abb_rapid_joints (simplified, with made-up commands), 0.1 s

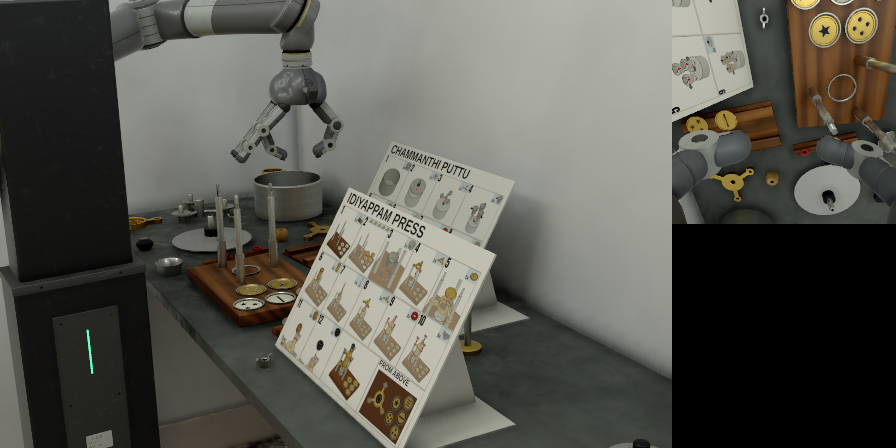R joints 43 81 -97 112 42 113 89, -34 -485 1043, 0 0 -100, 21 98 0, 52, tips 0 -39 161, 30 124 157, 0 37 163, -30 123 159. Torso joints 845. Base. Camera -1656 331 1437, 84 -46 -29, -49 -87 -3
MoveAbsJ [43.4,81.3,-96.5,111.9,42.0,113.2,88.8], v10, fine, tool0;
g_MoveTo 52.1;
Set_thumb [0.0,-38.7,161.0];
Set_index [30.3,124.4,156.7];
Set_middle [0.0,36.7,163.3];
Set_ring [-30.3,122.5,159.0];
Set_torso [845.1];
Set_base [0.0,0.0,0.0];

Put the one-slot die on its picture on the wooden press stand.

MoveAbsJ [45.2,86.3,-97.8,102.3,44.2,119.5,103.4], v400, fine, tool0;
Set_thumb [0.0,-39.1,160.3];
Set_index [30.3,123.7,157.5];
Set_middle [0.0,37.1,163.2];
Set_ring [-30.3,126.1,155.5];
Set_torso [842.4];
